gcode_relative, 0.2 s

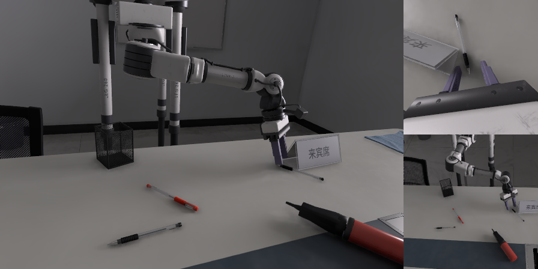R 732 327 38, 27 21 -94, 60 -80 0, 46. Camera 1308 -176 372, -86 35 -36, 35 93 8

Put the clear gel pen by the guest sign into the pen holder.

G91 G1 X1.3 Y3.2 Z-2.9 A0.0 B0.0 C0.0 S21.5
